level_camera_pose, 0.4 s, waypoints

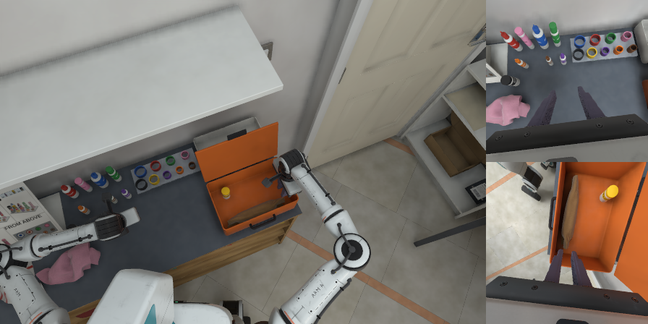R 141 1124 383, 0 100 -1, -39 1 92, 21. L -422 1126 282, -16 93 34, 90 0 43, 56. Base. Camera 1281, 0 91 40, 100 1 0
R535781346500600499461501592021 L395781321484593534590500543056 B500500500

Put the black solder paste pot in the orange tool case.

R535781346500600500461501592021 L359787313478593530580500560059
